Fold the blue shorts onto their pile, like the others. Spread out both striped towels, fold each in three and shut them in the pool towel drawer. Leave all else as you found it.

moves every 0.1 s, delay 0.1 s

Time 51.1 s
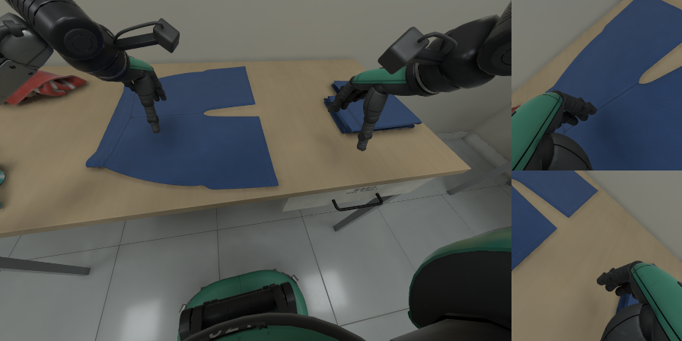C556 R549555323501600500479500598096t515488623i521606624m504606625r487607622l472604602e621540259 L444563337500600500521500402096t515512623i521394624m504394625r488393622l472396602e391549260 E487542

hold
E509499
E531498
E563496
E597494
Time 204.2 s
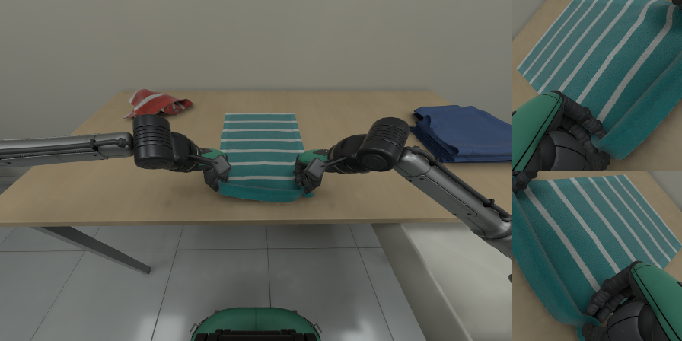C549 R530589319500600492459508591008t515535624i521557625m504557625r487558622l473560609e606568256 L473589320499600491462492408008t514466625i521438626m504448623r488442622l472440609e384526270 E500535

Rt500498500m500503500 Lt501506500m500487503
Rt500502499 Lt500495499i499508497m500488503
Rt500500499i500503500m500504500r500503500l500503500 Lt500495499i499507497m500485503r500497500l500497500
Li499508497m501484504
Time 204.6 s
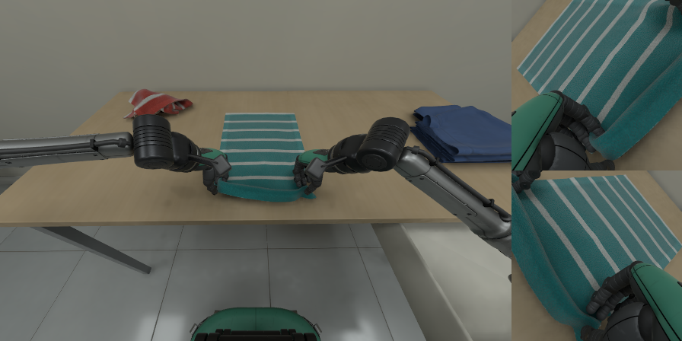C549 R530589319500600492459508591013t515532624i521560625m504560625r487560622l473563609e606568256 L473589320499600491462492408019t515472625i520433626m504443623r488439622l472437609e384526270 E500535

Lt500499500i499510497m501484504
Lt500498500i500507498m500489504r500501500l500501500
Lt500494499m500496502r500504500l500504500
Lt501489497i500509498m500499501
Rt500497500i500503500m500503500r500503500l500503500 Lt500492498r500502500l500502500
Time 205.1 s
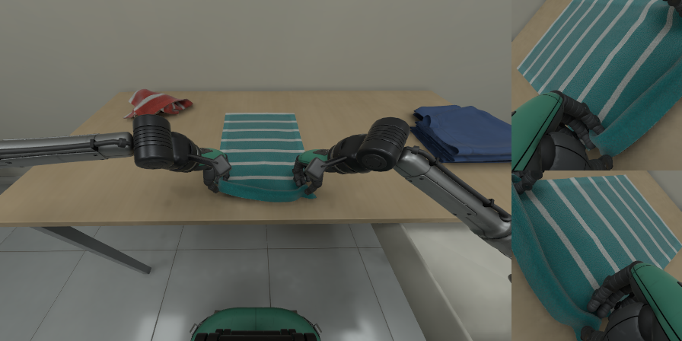C549 R530589319500600492459508591017t515531624i521563625m504563625r487563622l473565609e606568256 L473589320499600491462492408016t515467624i521431626m504439624r488439622l472437609e384526270 E500535

Lt500501500i499505499m500496502r500498500l500498500
Lt499509502i499502500m500493502r500494500l500494500
R501499500 Lt499511502i499501500r500494500l500494500
Lm500492502
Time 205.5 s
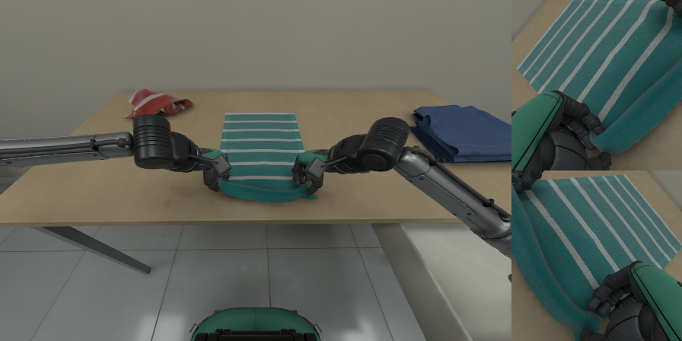C549 R530589319500600492459508591023t515528624i521565625m504566625r487566622l473568609e606568256 L473589320499600491462492408016t515467624i522432626m504440624r488436622l472434609e384526270 E500535

Lm500492502
Lt500501500i499505499m500492502
Li499506498m500492502
Rt500497500i500503500m500503500r500503500l500503500 Lt500503500i499504498m500489502r500497500l500497500
Li499504498m501489502
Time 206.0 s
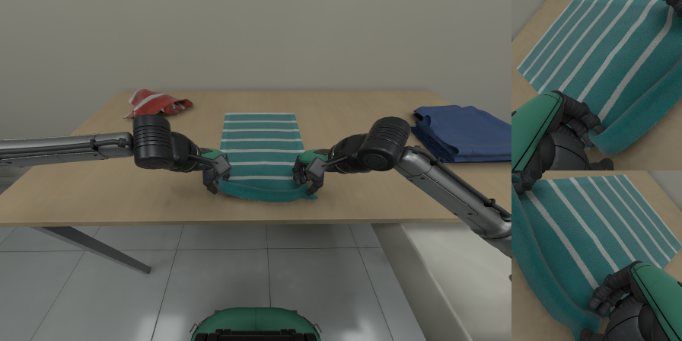C549 R530588319500600492459508591023t515528624i521566625m504566625r487566622l473568609e607568256 L473589320499600491462492408024t515472624i522430626m504436624r488434622l472432609e384526270 E500535

Lm501489502
Li499505499
Rt500496500i500504500m500503500r500504500l500504500 L500499500t500503500i498502499m501491501r500497500l501496500
Li499499500
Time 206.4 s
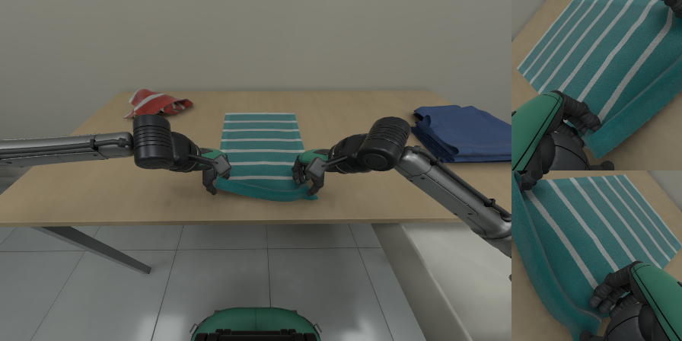C549 R530588319500600492459508591030t515525624i521569625m504570625r487570622l473572609e607568256 L473589320499600491462492408032t515476624i521433624m504424627r488430622l472428609e384526270 E500535

Li499497500m500498499
Lm500501499r500499500
R500498500 L500498499i500498500m500503499
R500494500501499500500 L500495500501502499500i501497501m500504499
R500490500501497500500 L499490500502504499500m500505499
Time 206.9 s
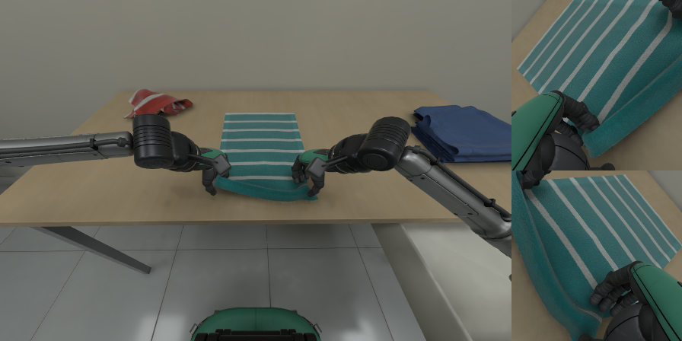C549 R530588319500600492459508591035t515522624i521572625m504572625r487573622l473575609e607567256 L473589320499600491462492408037t514478624i520431624m504421626r488428622l473425609e384526270 E500535

R501485500502495500500 L499485500502505500500m500505500
R501481501503495500500 L499481500503507500500i500498501m500505500
R501479501503494501500 L499478501503508500500m500505500e494491492
R501478500503494501500 L499478501503508499500i500498500e495491492
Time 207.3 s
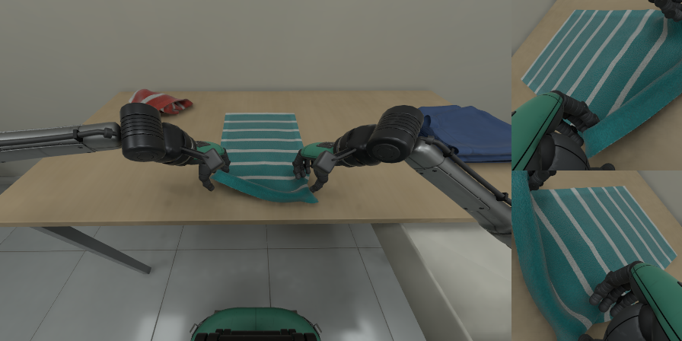C549 R531581319500600495453505588035t515522624i521572625m504572625r487573622l473575609e607565257 L473582320500600495453496412035t514478624i521428626m504426626r488428622l473425609e382524267 E500535

R501478501503494500500 L499479501503508499500m500503499
R501481501503494500500 L499481501502507500500
R501484501502495500500 L499484501502506500500
R501490500501497500500 L499489500501504500500
